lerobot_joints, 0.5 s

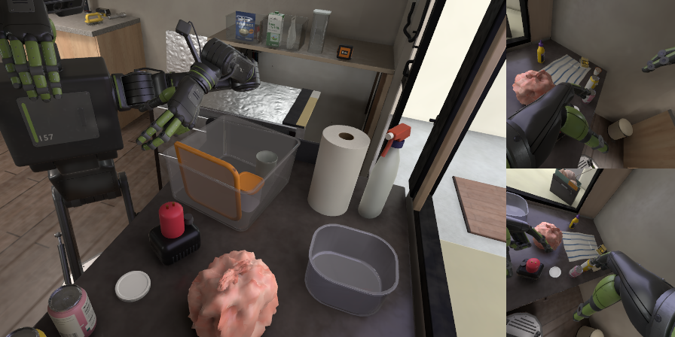R joints 149 10 -89 82 -69 97 -106, 360 36 444, 0 0 -100, 100 0 0, 96, tips 15 -12 123, 21 106 124, 4 106 125, -13 107 122, -28 104 102. L joints 120 77 -87 115 130 -59 56, 380 176 342, -23 -81 -54, -97 19 14, 96, tips 15 12 123, 23 -106 124, 6 -106 125, -10 -40 66, -21 -39 60. Torso joints 445. Camera 999 99 676, -71 39 -59, 44 90 7
{"right_j1.pos": 149.0, "right_j2.pos": 10.0, "right_j3.pos": -89.1, "right_j4.pos": 82.4, "right_j5.pos": -69.0, "right_j6.pos": 97.3, "right_j7.pos": -106.1, "right_grip.pos": 100, "right_thumb_x.pos": 14.9, "right_thumb_y.pos": -12.0, "right_thumb_z.pos": 123.1, "right_index_x.pos": 21.1, "right_index_y.pos": 105.6, "right_index_z.pos": 124.2, "right_middle_x.pos": 3.9, "right_middle_y.pos": 106.3, "right_middle_z.pos": 125.3, "right_ring_x.pos": -12.6, "right_ring_y.pos": 106.7, "right_ring_z.pos": 121.6, "right_little_x.pos": -28.2, "right_little_y.pos": 104.3, "right_little_z.pos": 102.2, "left_j1.pos": 119.6, "left_j2.pos": 76.9, "left_j3.pos": -87.1, "left_j4.pos": 115.1, "left_j5.pos": 130.0, "left_j6.pos": -59.4, "left_j7.pos": 55.7, "left_grip.pos": 100, "left_thumb_x.pos": 15.0, "left_thumb_y.pos": 12.3, "left_thumb_z.pos": 123.0, "left_index_x.pos": 23.2, "left_index_y.pos": -105.6, "left_index_z.pos": 124.3, "left_middle_x.pos": 6.0, "left_middle_y.pos": -106.2, "left_middle_z.pos": 125.3, "left_ring_x.pos": -9.6, "left_ring_y.pos": -40.0, "left_ring_z.pos": 66.5, "left_little_x.pos": -21.2, "left_little_y.pos": -38.6, "left_little_z.pos": 60.0, "t1.pos": 445.4}

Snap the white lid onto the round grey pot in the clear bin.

{"right_j1.pos": 149.0, "right_j2.pos": 10.1, "right_j3.pos": -89.1, "right_j4.pos": 82.4, "right_j5.pos": -69.0, "right_j6.pos": 97.3, "right_j7.pos": -106.1, "right_grip.pos": 100, "right_thumb_x.pos": 14.9, "right_thumb_y.pos": -12.0, "right_thumb_z.pos": 123.1, "right_index_x.pos": 21.1, "right_index_y.pos": 105.6, "right_index_z.pos": 124.3, "right_middle_x.pos": 3.9, "right_middle_y.pos": 106.3, "right_middle_z.pos": 125.3, "right_ring_x.pos": -12.6, "right_ring_y.pos": 106.7, "right_ring_z.pos": 121.6, "right_little_x.pos": -28.2, "right_little_y.pos": 104.3, "right_little_z.pos": 102.2, "left_j1.pos": 118.7, "left_j2.pos": 69.2, "left_j3.pos": -90.4, "left_j4.pos": 115.0, "left_j5.pos": 116.4, "left_j6.pos": -58.1, "left_j7.pos": 62.8, "left_grip.pos": 100, "left_thumb_x.pos": 15.0, "left_thumb_y.pos": 12.0, "left_thumb_z.pos": 123.1, "left_index_x.pos": 22.6, "left_index_y.pos": -105.6, "left_index_z.pos": 124.3, "left_middle_x.pos": 5.5, "left_middle_y.pos": -106.2, "left_middle_z.pos": 125.3, "left_ring_x.pos": -9.7, "left_ring_y.pos": -40.1, "left_ring_z.pos": 66.4, "left_little_x.pos": -21.0, "left_little_y.pos": -38.6, "left_little_z.pos": 60.0, "t1.pos": 445.4}
